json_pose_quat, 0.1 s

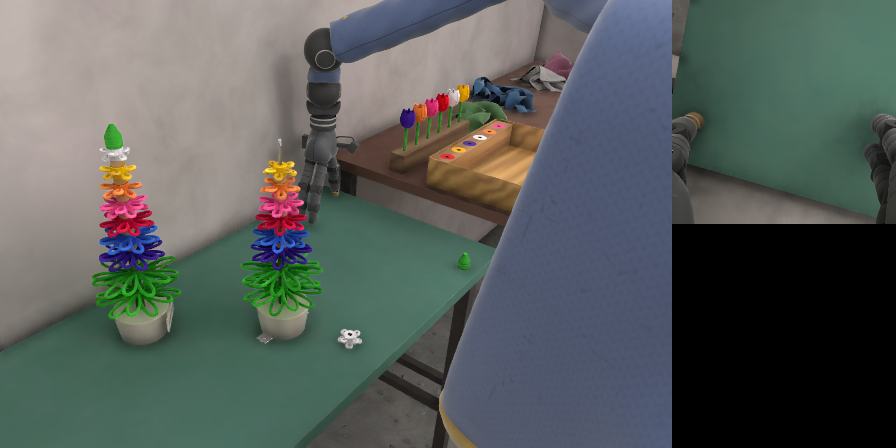R 881 -236 31, -2 2 -100, -50 86 3, 152, tips 0 -93 176, 15 91 178, -15 90 178. Camera -119 553 674, 67 -56 -49, -63 -78 3
{"arm": {"position": [0.881, -0.236, 0.031], "rotation": [0.009, 0.261, -0.965, -0.013], "gripper": 0.152, "thumb": [0.000, -0.093, 0.176], "index": [0.015, 0.091, 0.178], "middle": [-0.015, 0.090, 0.178]}}

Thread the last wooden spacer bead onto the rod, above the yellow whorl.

{"arm": {"position": [0.880, -0.233, 0.030], "rotation": [0.010, 0.261, -0.965, -0.017], "thumb": [0.000, -0.091, 0.177], "index": [0.015, 0.090, 0.178], "middle": [-0.015, 0.091, 0.178]}}
